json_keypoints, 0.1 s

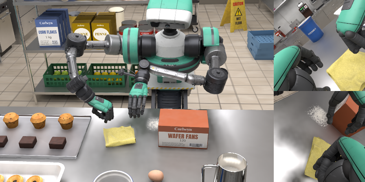R 503 -284 56, -1 -1 -100, -8 100 -1, 0, tips 21 44 80, 17 48 125, 6 44 74, -10 40 66, -23 38 60. L 496 -157 93, 37 -5 -93, -92 11 -37, 43, tips 15 -18 125, 21 -76 126, 4 -76 126, -12 -75 122, -27 -78 109. Camera 1702 -12 872, -87 -9 -48, -8 100 -4
{"right": {"points": [503.5, -282.8, 176.0, 503.5, -293.9, 56.1, 502.0, -274.0, 55.9], "thumb": [21.3, 44.1, 80.2], "index": [17.5, 48.3, 124.7], "middle": [6.1, 43.9, 74.5], "ring": [-10.2, 40.4, 66.4], "little": [-22.6, 38.4, 60.2]}, "left": {"points": [451.6, -150.5, 204.4, 466.7, -153.0, 81.2, 524.9, -160.2, 104.7], "thumb": [15.0, -18.0, 124.9], "index": [20.8, -76.0, 125.8], "middle": [3.8, -76.4, 125.7], "ring": [-12.3, -74.8, 121.9], "little": [-27.2, -77.7, 109.2]}}

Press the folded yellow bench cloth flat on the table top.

{"right": {"points": [501.3, -278.6, 184.1, 501.1, -289.9, 64.2, 499.9, -269.5, 64.0], "thumb": [21.2, 44.2, 79.8], "index": [17.4, 48.7, 125.1], "middle": [6.5, 43.9, 74.8], "ring": [-10.1, 40.1, 66.8], "little": [-22.6, 38.4, 60.1]}, "left": {"points": [448.6, -131.9, 248.6, 451.2, -132.9, 122.2, 525.3, -144.7, 148.9], "thumb": [14.9, -9.5, 124.8], "index": [20.8, -84.5, 125.7], "middle": [3.8, -83.9, 125.6], "ring": [-12.7, -84.2, 121.9], "little": [-27.2, -86.5, 109.2]}}
